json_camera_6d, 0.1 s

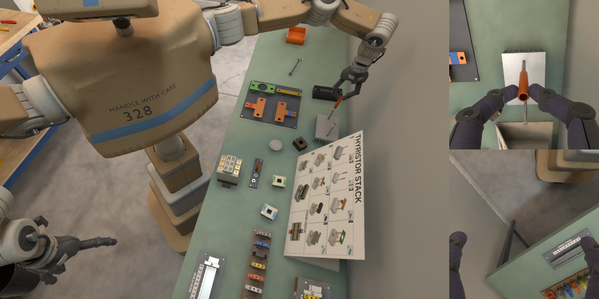R -344 269 573, 0 52 86, 82 -49 29, 126, tips 0 -74 146, 0 74 147. L 488 -220 984, 0 52 85, 96 23 -14, 9, tips 0 12 146, 0 -13 147. Base. Camera 918, -1 -52 -86
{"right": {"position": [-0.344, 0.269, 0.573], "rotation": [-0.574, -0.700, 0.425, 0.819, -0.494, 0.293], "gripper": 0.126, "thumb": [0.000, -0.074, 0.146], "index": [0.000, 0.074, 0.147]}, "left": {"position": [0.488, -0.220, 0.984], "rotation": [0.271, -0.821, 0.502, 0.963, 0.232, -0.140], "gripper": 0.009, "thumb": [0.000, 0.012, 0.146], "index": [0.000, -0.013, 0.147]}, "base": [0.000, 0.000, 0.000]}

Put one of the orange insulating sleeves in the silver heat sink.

{"right": {"position": [-0.344, 0.269, 0.573], "rotation": [-0.574, -0.699, 0.426, 0.819, -0.494, 0.292], "gripper": 0.126, "thumb": [0.000, -0.074, 0.146], "index": [0.000, 0.074, 0.147]}, "left": {"position": [0.487, -0.214, 0.996], "rotation": [0.271, -0.821, 0.502, 0.963, 0.232, -0.139], "gripper": 0.000, "thumb": [0.000, 0.007, 0.144], "index": [0.000, -0.006, 0.144]}, "base": [0.000, 0.000, 0.000]}
